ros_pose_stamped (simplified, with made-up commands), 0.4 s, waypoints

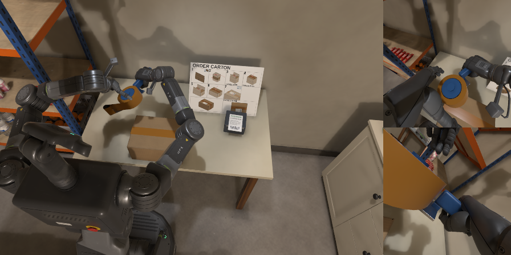R 637 -42 1094, 27 21 -94, 29 91 28, 0, tips 35 61 104, 20 35 72, 6 33 72, -9 29 69, -22 29 69. L 475 -12 1208, 20 -51 -84, -70 -67 24, 96, tips 15 28 114, 21 -122 114, 4 -122 116, -12 -122 112, -28 -116 93. Base. Camera -264 -407 2047, 57 7 -82, 12 -99 0
right_pose: {position: {x: 0.6369, y: -0.0419, z: 1.0935}, orientation: {x: 0.164, y: 0.971, z: 0.126, w: 0.117}}
right_gripper: {position: 0.0000}
right_thumb: {thumb_x: 0.0353, thumb_y: 0.0614, thumb_z: 0.1037}
right_index: {index_x: 0.0197, index_y: 0.0352, index_z: 0.0721}
right_middle: {middle_x: 0.0057, middle_y: 0.0331, middle_z: 0.0718}
right_ring: {ring_x: -0.0089, ring_y: 0.0292, ring_z: 0.0694}
right_little: {little_x: -0.0217, little_y: 0.0285, little_z: 0.0691}
left_pose: {position: {x: 0.4754, y: -0.0121, z: 1.2084}, orientation: {x: 0.894, y: -0.345, z: 0.192, w: 0.210}}
left_gripper: {position: 0.0960}
left_thumb: {thumb_x: 0.0152, thumb_y: 0.0281, thumb_z: 0.1142}
left_index: {index_x: 0.0211, index_y: -0.1215, index_z: 0.1145}
left_middle: {middle_x: 0.0037, middle_y: -0.1219, middle_z: 0.1156}
left_ring: {ring_x: -0.0125, ring_y: -0.1224, ring_z: 0.1116}
left_little: {little_x: -0.0281, little_y: -0.1165, little_z: 0.0929}
base: {forward: 0.0000, left: 0.0000, turn_left: 0.000}

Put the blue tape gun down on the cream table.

right_pose: {position: {x: 0.6359, y: -0.0423, z: 1.0949}, orientation: {x: 0.165, y: 0.972, z: 0.128, w: 0.108}}
right_thumb: {thumb_x: 0.0340, thumb_y: 0.0648, thumb_z: 0.1023}
right_index: {index_x: 0.0197, index_y: 0.0452, index_z: 0.0531}
right_middle: {middle_x: 0.0050, middle_y: 0.0453, middle_z: 0.0571}
right_ring: {ring_x: -0.0103, ring_y: 0.0394, ring_z: 0.0465}
right_little: {little_x: -0.0223, little_y: 0.0386, little_z: 0.0441}
left_pose: {position: {x: 0.5024, y: -0.0004, z: 1.2063}, orientation: {x: 0.922, y: -0.280, z: 0.176, w: 0.203}}
left_thumb: {thumb_x: 0.0152, thumb_y: 0.0283, thumb_z: 0.1141}
left_middle: {middle_x: 0.0038, middle_y: -0.1213, middle_z: 0.1158}
left_ring: {ring_x: -0.0125, ring_y: -0.1226, ring_z: 0.1115}
left_little: {little_x: -0.0285, little_y: -0.1181, little_z: 0.0910}
base: {forward: 0.0002, left: -0.0001, turn_left: 0.000}
